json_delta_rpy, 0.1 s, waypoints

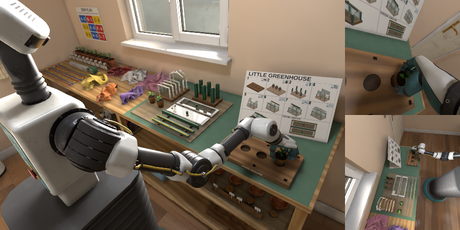R 619 -449 826, -1 -5 -100, 85 -53 1, 43, tips 15 15 124, 21 73 125, 4 74 125, -12 67 122, -28 69 109. Base. Camera -115 -582 1555, 58 58 -58, 63 -76 -13

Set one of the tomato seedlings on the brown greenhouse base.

{"arm": {"position": {"x": -0.4, "y": 0.2, "z": -3.8}, "rotation": {"roll": 0.1, "pitch": 0.0, "yaw": -0.2}, "grip": 0.30, "thumb": {"thumb_x": 0.7, "thumb_y": 9.0, "thumb_z": -0.8}, "index": {"index_x": -0.3, "index_y": -4.9, "index_z": -0.9}, "middle": {"middle_x": 0.1, "middle_y": -4.4, "middle_z": -0.9}, "ring": {"ring_x": 0.0, "ring_y": 0.9, "ring_z": 0.1}, "little": {"little_x": 0.1, "little_y": 0.7, "little_z": 0.0}}, "base": {"forward": -0.2, "left": -0.7, "turn_left": -0.1}}
